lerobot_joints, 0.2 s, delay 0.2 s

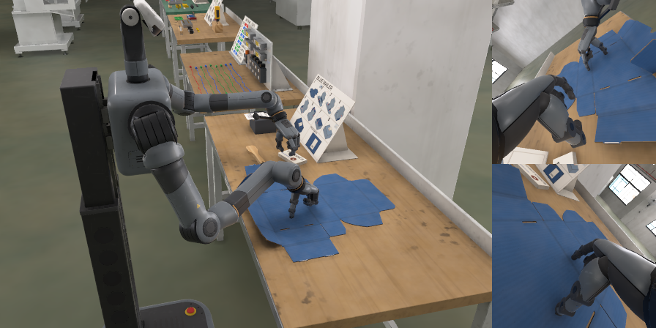R joints 13 15 -33 98 13 -62 12, 564 -55 16, 3 2 -100, 88 47 3, 65, tips 17 -12 121, 28 95 126, 6 44 75, -13 40 67. L joints 28 49 -25 93 85 -66 -44, 594 216 100, 3 -10 -99, -40 91 -10, 28, tips 17 -16 108, 27 -76 109, 6 -44 75, -13 -40 66. Torso joints 693. Base. Camera 44 -1319 907, 21 86 -46, 97 -24 -1
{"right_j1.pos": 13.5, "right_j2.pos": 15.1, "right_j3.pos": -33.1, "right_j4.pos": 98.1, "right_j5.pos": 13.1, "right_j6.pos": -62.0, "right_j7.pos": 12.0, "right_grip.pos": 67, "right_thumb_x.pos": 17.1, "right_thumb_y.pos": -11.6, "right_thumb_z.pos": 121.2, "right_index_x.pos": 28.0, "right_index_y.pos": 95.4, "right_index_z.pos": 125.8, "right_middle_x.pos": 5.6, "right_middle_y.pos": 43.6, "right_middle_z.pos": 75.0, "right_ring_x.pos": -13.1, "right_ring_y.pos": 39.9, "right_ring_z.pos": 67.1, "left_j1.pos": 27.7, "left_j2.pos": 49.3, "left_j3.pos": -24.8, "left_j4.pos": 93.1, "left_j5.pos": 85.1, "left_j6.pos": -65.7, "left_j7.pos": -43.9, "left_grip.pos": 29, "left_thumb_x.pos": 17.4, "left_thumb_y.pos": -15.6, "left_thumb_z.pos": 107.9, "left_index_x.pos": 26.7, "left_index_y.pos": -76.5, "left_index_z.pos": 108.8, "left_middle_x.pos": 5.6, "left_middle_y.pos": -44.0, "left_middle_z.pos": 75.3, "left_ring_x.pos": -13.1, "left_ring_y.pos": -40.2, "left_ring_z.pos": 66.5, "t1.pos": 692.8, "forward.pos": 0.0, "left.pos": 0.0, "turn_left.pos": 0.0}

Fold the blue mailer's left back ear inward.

{"right_j1.pos": 12.9, "right_j2.pos": 15.1, "right_j3.pos": -33.3, "right_j4.pos": 96.8, "right_j5.pos": 12.4, "right_j6.pos": -60.6, "right_j7.pos": 12.1, "right_grip.pos": 51, "right_thumb_x.pos": 18.7, "right_thumb_y.pos": -8.7, "right_thumb_z.pos": 121.8, "right_index_x.pos": 28.1, "right_index_y.pos": 90.0, "right_index_z.pos": 126.6, "right_middle_x.pos": 5.6, "right_middle_y.pos": 43.9, "right_middle_z.pos": 75.3, "right_ring_x.pos": -12.9, "right_ring_y.pos": 39.9, "right_ring_z.pos": 67.0, "left_j1.pos": 35.5, "left_j2.pos": 38.4, "left_j3.pos": -30.7, "left_j4.pos": 75.7, "left_j5.pos": 80.1, "left_j6.pos": -60.0, "left_j7.pos": -47.3, "left_grip.pos": 29, "left_thumb_x.pos": 17.4, "left_thumb_y.pos": -15.5, "left_thumb_z.pos": 107.3, "left_index_x.pos": 26.5, "left_index_y.pos": -76.6, "left_index_z.pos": 108.9, "left_middle_x.pos": 5.6, "left_middle_y.pos": -43.9, "left_middle_z.pos": 75.5, "left_ring_x.pos": -13.1, "left_ring_y.pos": -40.3, "left_ring_z.pos": 66.9, "t1.pos": 692.1, "forward.pos": 0.0, "left.pos": 0.0, "turn_left.pos": 0.0}
